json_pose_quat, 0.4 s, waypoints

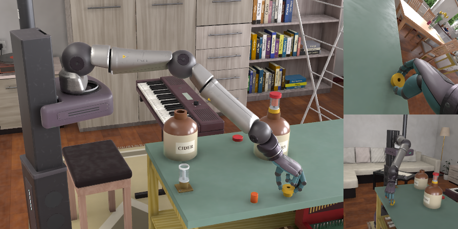R 618 -476 36, 0 0 -100, 73 -68 0, 35, tips 15 22 124, 24 73 125, 6 71 125, -10 41 58, -22 40 53. Base. Camera -495 -1529 927, 48 79 -38, 86 -52 0
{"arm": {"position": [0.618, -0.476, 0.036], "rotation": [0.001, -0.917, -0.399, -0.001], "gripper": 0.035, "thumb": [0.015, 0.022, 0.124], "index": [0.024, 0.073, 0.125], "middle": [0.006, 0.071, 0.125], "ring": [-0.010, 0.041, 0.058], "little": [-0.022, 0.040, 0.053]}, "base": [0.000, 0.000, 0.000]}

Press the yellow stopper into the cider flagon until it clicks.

{"arm": {"position": [0.614, -0.463, 0.102], "rotation": [0.001, -0.930, -0.367, -0.001], "gripper": 0.020, "thumb": [0.019, 0.061, 0.109], "index": [0.022, 0.051, 0.119], "middle": [0.006, 0.052, 0.118], "ring": [-0.010, 0.042, 0.056], "little": [-0.021, 0.041, 0.052]}}
